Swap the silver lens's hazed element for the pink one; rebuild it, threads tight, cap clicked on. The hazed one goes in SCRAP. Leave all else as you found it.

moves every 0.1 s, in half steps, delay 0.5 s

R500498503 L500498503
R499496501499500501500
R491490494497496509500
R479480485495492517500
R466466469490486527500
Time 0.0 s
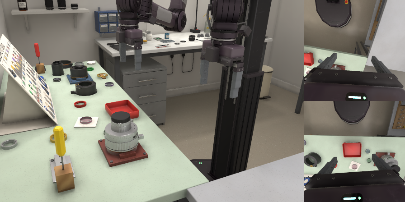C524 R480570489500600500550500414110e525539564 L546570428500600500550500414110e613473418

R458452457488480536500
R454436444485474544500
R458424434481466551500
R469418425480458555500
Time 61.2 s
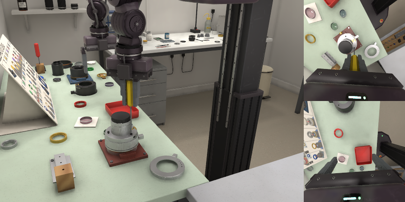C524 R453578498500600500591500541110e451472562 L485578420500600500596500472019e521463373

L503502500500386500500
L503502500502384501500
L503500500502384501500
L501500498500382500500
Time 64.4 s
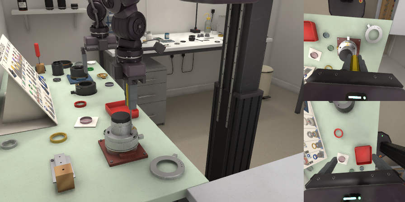C524 R453578498500600500591500541110e451472562 L485579420500600501539501408019e532486368

L503500500500616500500e490480503
L500500500500614500500
L500498500500616500500
L502498501500616500500
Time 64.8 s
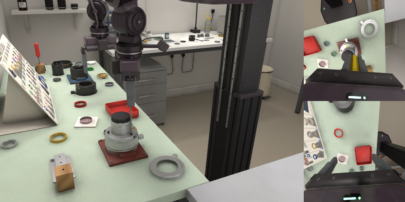C524 R453578498500600500591500541110e451472562 L485577420500600500498500400019e529480368

L502500501500614500500
L502500501502616501500
L503498500502616501500e491474505
L503500500500616500500
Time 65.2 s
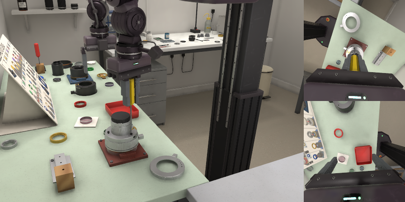C524 R453578498500600500591500541110e451472562 L485577420500600500421500438019e527476369

L502500501499616502500
L502498501500616500500
L502498501500616500500
L503500500500616500500
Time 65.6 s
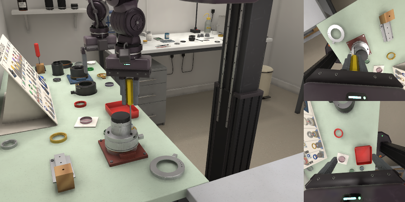C524 R453578498500600500591500541110e451472562 L485577420500600500403500522019e526472369

L503500502502616501500e500502500
L503500502502616501500
L504500501500616500500e500506500
L503498500500616500500
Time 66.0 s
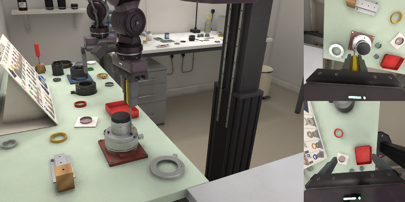C524 R453578498500600500591500541110e451472562 L485577420500600500456500590019e523467371

L503498500500616500500e500506500
L502498501500616500500
L503502500500614500500e495502503
L501500498500608500500
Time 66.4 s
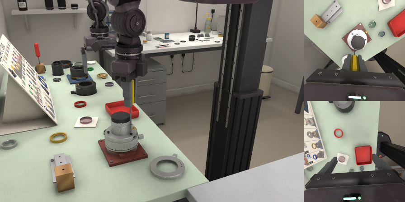C524 R453578498500600500591500541110e451472562 L485578420500600500543500590019e522465372

L504500498500568500500
hold
hold
hold
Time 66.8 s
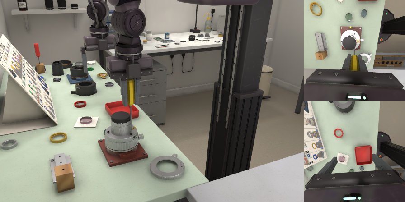C524 R453578498500600500591500541110e451472562 L485578421500600500597500523019e522466372

L502506501
L502512501500492500500
L503508500500452500500
L503502500499406502500
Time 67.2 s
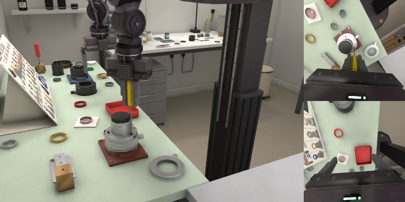C524 R453578498500600500591500541110e451472562 L485578420500600500596500472019e521465372

L503502500499386502500
L501502498502384501500
L501502498502384501500
L501502498500382500500
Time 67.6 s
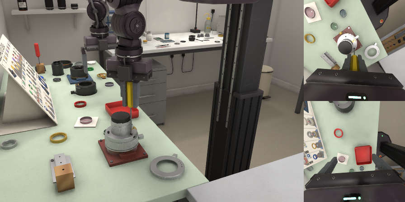C524 R453578498500600500591500541110e451472562 L485579420501600500597499475019e521466373

L500502500500382500500
L501502498500382500500e506520499
L503502500499382502500
L503502500499382502500
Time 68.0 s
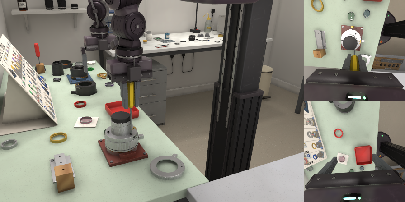C524 R453578498500600500591500541110e451472562 L485579420500600500586500551019e524472370

L501502498500384500500
L501502498500384500500
L503502500499382502500e510520497
L503500500499382502500
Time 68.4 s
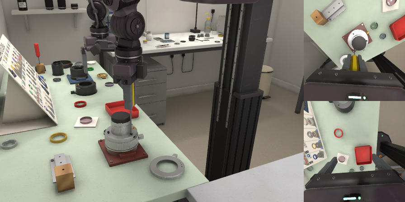C524 R453578498500600500591500541110e451472562 L485579420501600500514500599019e527477369

L501502498500382500500
L501502498500382500500e497498500
L503502500499382502500
L503500500499384502500e499502502
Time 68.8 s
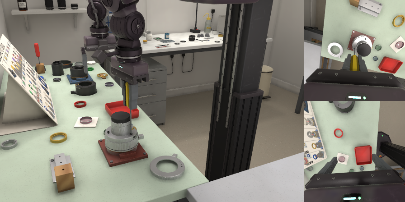C524 R453578498500600500591500541110e451472562 L485579420501600500431500573019e529482368

L503502500500384500500e497496500
L501502498500384500500
L503502500500384500500e495498503
L503500500499382502500
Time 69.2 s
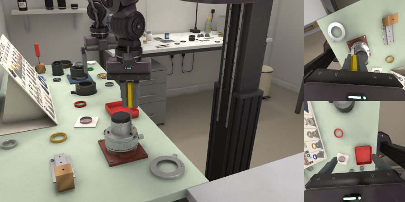C524 R453578498500600500591500541110e451472562 L485579420500600500400500491019e530484368

L503502500499382502500e502508501
L503502500500390500500
L501502498500434500500
L503502500500478500500
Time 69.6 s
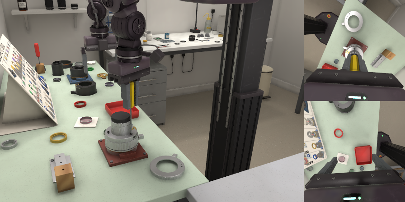C524 R453578498500600500591500541110e451472562 L485579420500600500445500417019e531485368

hold
hold
L503490500499506502500e494488501
L503480500499516502500e490474500
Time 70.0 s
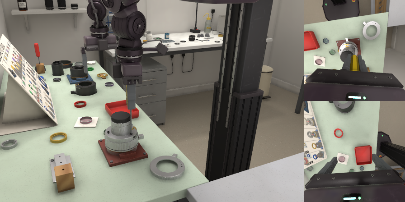C524 R453578498500600500591500541110e451472562 L485579420500600500529500404019e531486368

L503482500500556500500e486468502
L502492501501596498500e485470503
L500498500500612500500
L500500500500614500500
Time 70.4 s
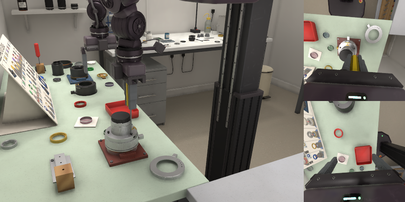C524 R453578498500600500591500541110e451472562 L485579420500600500539500408019e531486368

L503500500500616500500
L503500500500616500500e490480503
L502498501500616500500
L502498501499616502500
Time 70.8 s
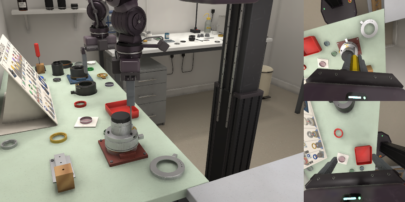C524 R453578498500600500591500541110e451472562 L486577420500600500498500400019e529480368

L502500501500616503500
L503500500500616500500
L501498498500616500500
L502500501500616500500e484474508
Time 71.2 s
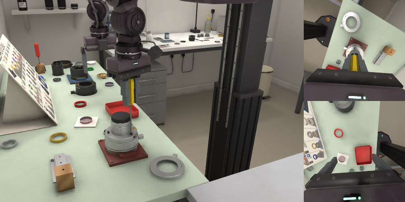C524 R453578498500600500591500541110e451472562 L485577420500600500421500438019e528476368

L502500501500616500500
L502498501500616500500
L503498502500616500500
L503500502500614500500
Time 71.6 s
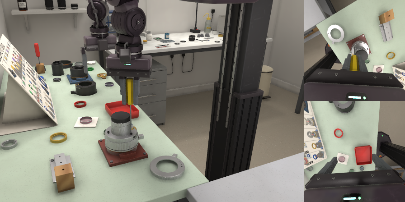C524 R453578498500600500591500541110e451472562 L485577420500600500403500523019e526473369

L503500500502614501500e499500502
L503500500502616501500
L504500501500616500500e493496505
L502498501500616500500e493500505
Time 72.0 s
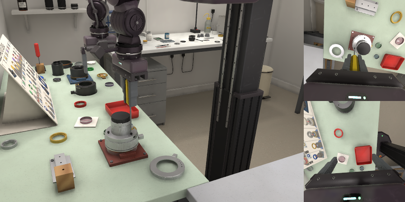C524 R453578498500600500591500541110e451472562 L485577420500600500457500590019e523468371

L503500500500616500500e500504500
L504500501500616500500e501506498
L503498500500616500500e500504500
L503498500500608500500e500504500
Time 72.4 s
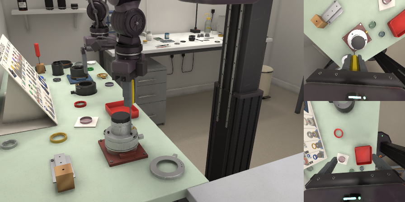C524 R453578498500600500591500541110e451472562 L485577420500600500542500591019e522465372

L504500501500568500500
hold
hold
hold
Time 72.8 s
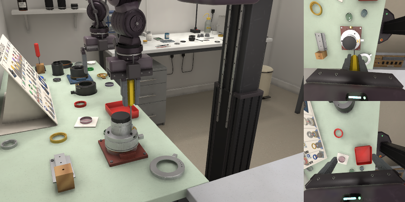C524 R453578498500600500591500541110e451472562 L485578421500600500597500524019e522466372

L501506498
L501512498500492500500
L503508500500452500500
L503502500499406502500
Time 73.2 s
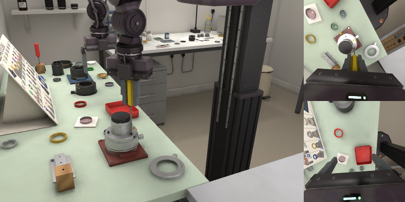C524 R453578498500600500591500541110e451472562 L485578420500600500596500472019e522466372

L503502500499386502500
L501502498500384500500
L501502498500384500500
L501502498500382500500e508524496
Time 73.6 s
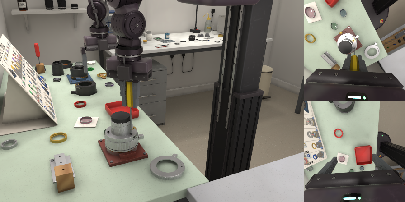C524 R453578498500600500591500541110e451472562 L485579420500600500597500475019e522467372

L501502498500382500500
L501502498499384502500
L503500500499382502500e508518496
L501500498499382502500
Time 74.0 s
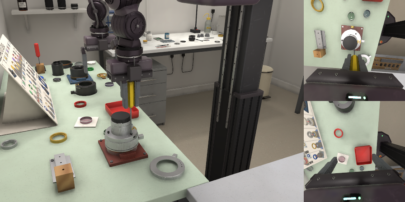C524 R453578498500600500591500541110e451472562 L485579420500600500586500551019e525473370

L501500498499384502500
L501502498499384502500
L501500498499384502500
L501500498500384500500e506514499
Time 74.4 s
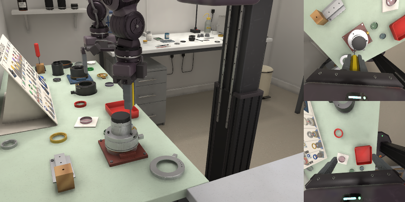C524 R453578498500600500591500541110e451472562 L485579420501600500514500599019e527478369

L501500498500382500500e500500500
L503502500499382502500e497496500
L503500500499384502500
L501500498500384500500e499502502
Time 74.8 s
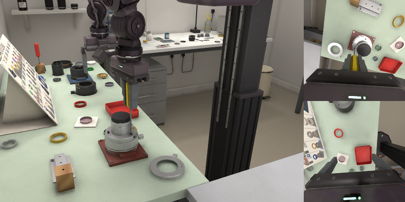C524 R453578498500600500591500541110e451473562 L485579420500600500431500572019e529482368

L501500498500384500500e496496502
L503500500497384500500e496502502
L503500500497384500500e495502503
L503500500500382500500e499502502
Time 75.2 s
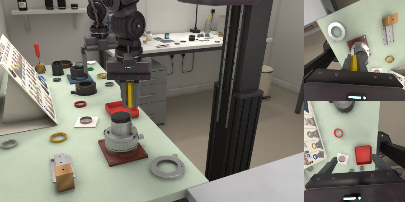C524 R453578498500600500591500541110e451472562 L485579420500600500400500491019e530484368

L503500500500382500500
L503502500499392502500
L503502500499434502500
L501500498500478500500
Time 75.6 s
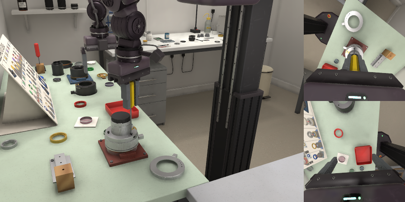C524 R453578498500600500591500541110e451473562 L485579420500600500445500417019e530484368

L501500498500496500500
hold
hold
L503490500499506502500e490484503
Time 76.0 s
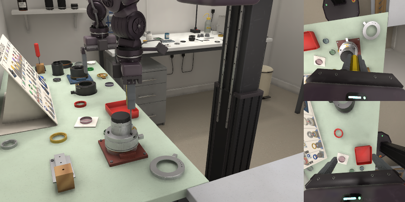C524 R453578498500600500591500541110e451472562 L485579420500600500529500404019e531486368

L503480500499516502500e486468502
L503482500500554500500e485466503
L502494501500596500500e486474504
L502498501500612500500
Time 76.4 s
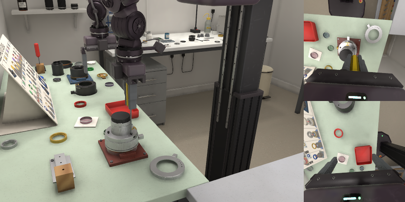C524 R453578498500600500591500541110e451472562 L485579420500600501539500408019e532487368

L503500500500614500500
L503500500500616500500
L503500500500616500500e489480504
L502498501500616500500
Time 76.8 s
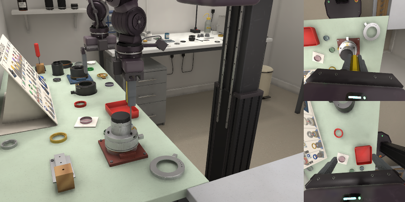C524 R453578498500600500591500541110e451473562 L485577420500600500519500402019e530482367

L502498501499616502500
L502500501500616500500
L501500498500616500500
L500498500502616501500
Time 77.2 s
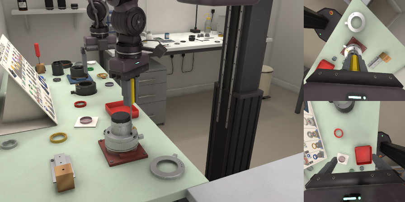C524 R453578498500600500591500541110e451473562 L485577420500600500437500422019e529478368

L502498501502616501500e487478507
L503500502500616500500
L502500501499616502500
L502500501499616502500e487478510
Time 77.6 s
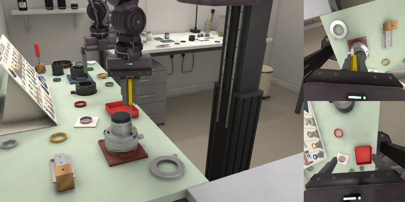C524 R453578498500600500591500541110e451473562 L485577420500600500400500500019e526474369

L503498502500616500500
L503498500500616500500e492486507
L503500500500616500500e501504498
L503500500500616500500
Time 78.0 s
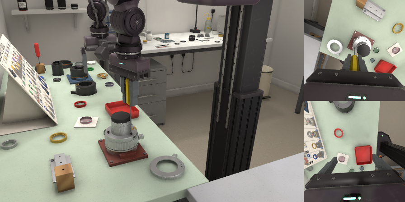C524 R453578498500600500591500541110e451472562 L485577420500600500438500578019e524469370

L503500500500616500500e501506498
L503498500500616500500
L504500501500614500500e501504498
L502498501500616500500
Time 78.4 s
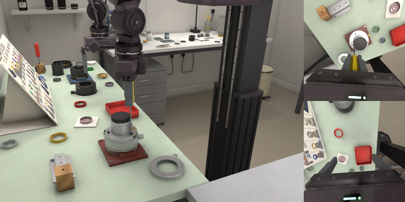C524 R453578498500600500591500541110e451472562 L485577420500600500522500598019e522465372

L504500501500608500500
L503498500500566500500
L503498500500522500500
hold
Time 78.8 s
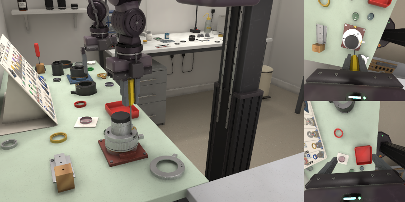C524 R453578498500600500591500541110e451473562 L485577420500600500590500544019e522466372

L503500500500500500500
hold
L503506500
L504512501500492500500
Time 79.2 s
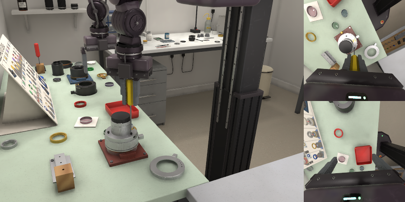C524 R453578498500600500591500541110e451473563 L485577420500600500596500474019e522464373

L502510501500454500500
L503504500500412500500
L503502500500392500500
L503500500500390500500
L501500498500388500500e508522493
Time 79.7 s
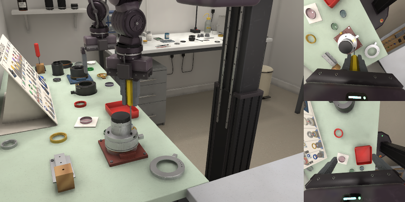C524 R453578498500600500591500541110e451473563 L485578420500600500596500472019e521464373

L501502498500388500500
L503502500500390500500
L503500500499390502500
L501500498500390500500e507522498
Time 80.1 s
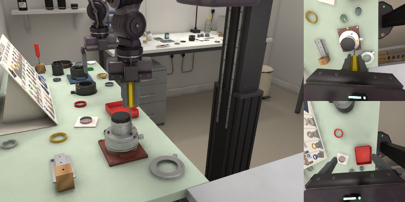C524 R453578498500600500591500541110e451473563 L485579421500600500596500527019e523469371

L501502498500390500500
L503500500500390500500
L503500500499390502500
L501500498500388500500e506518499
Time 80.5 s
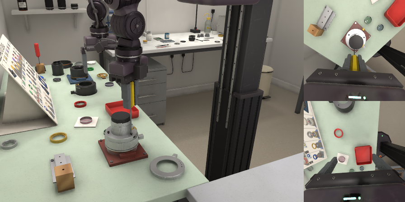C524 R453578498500600500591500541110e451472562 L485579420500600500543500590019e525474370

L501500498500390500500
L503500500500390500500
L503500500499390502500e504516501
L503500500500390500500e499504502
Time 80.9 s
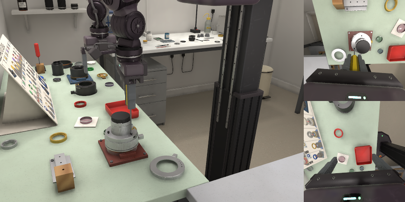C524 R453578498500600500591500541110e451472562 L485579420500600500460500592019e528479368

L501500498500390500500e496498502
L503500500500390500500
L503500500500390500500e498502503
L503500500500390500500e491492505
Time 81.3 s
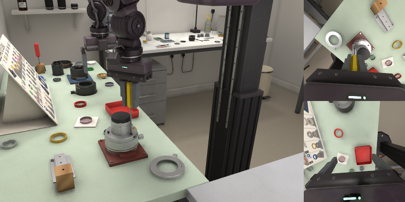C524 R453578498500600500591500541110e451472562 L485579420500600500405500531019e530483368

L503500500498388499500
L503500500498390499500e495502503
L503500500500390500500e495496503
L503500500500390500500
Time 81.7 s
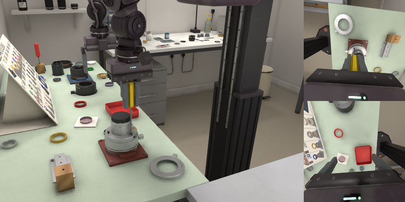C524 R453578498500600500591500541110e451473562 L485579420500600501414500449019e531484368

L503500500500398500500
L503500500500436500500
hold
hold
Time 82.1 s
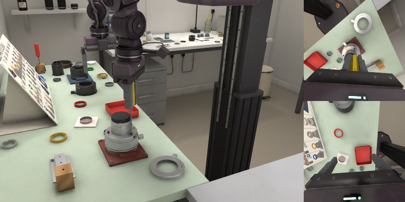C524 R453578498500600500591500541110e451472562 L485579420500600500482500402019e530484368

hold
L502496501
L503490500
L503484500
